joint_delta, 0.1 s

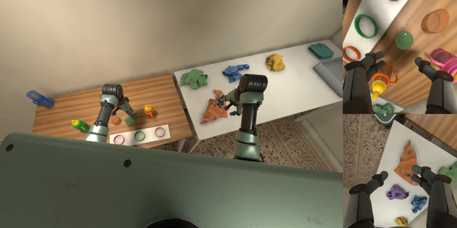R joints 9 3 106 4 -112 -49, 467 -245 249, 7 2 -100, 64 77 6, 51, tips 0 -35 145, 12 33 146, -12 34 146. L joints 3 14 89 17 -93 -122, 433 313 123, -1 -5 -100, 52 85 -5, 65, tips 0 42 145, 12 -41 146, -12 -40 146. Torso joints 930. Base. Camera 113 9 874, 42 5 -91, 12 -99 0

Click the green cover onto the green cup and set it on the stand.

R500500500500500500501t500500500i500500500m500500500 L481500453475571462501t500501500i500499500m500500500 B500500500
